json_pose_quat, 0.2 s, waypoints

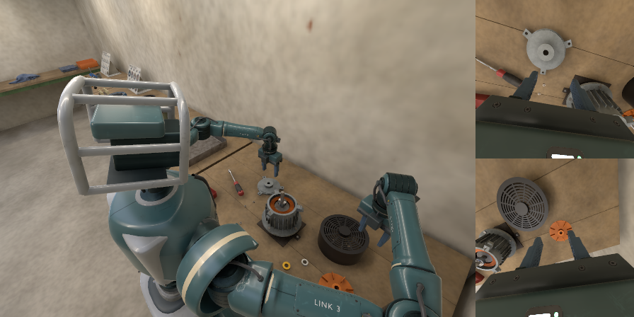R 476 -361 253, 0 1 -100, -16 -99 -1, 50. L 559 133 154, 0 -1 -100, 5 -100 1, 64. Base. Camera -29 -423 869, 46 64 -61, 76 -64 -10
{"right": {"position": [0.476, -0.361, 0.253], "rotation": [0.006, -0.997, 0.081, -0.001], "gripper": 0.050}, "left": {"position": [0.559, 0.133, 0.154], "rotation": [0.006, 1.000, 0.026, 0.001], "gripper": 0.064}, "base": [0.000, 0.000, 0.000]}

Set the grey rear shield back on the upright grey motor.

{"left": {"position": [0.579, 0.165, 0.071], "rotation": [0.006, 0.999, 0.033, 0.003]}}
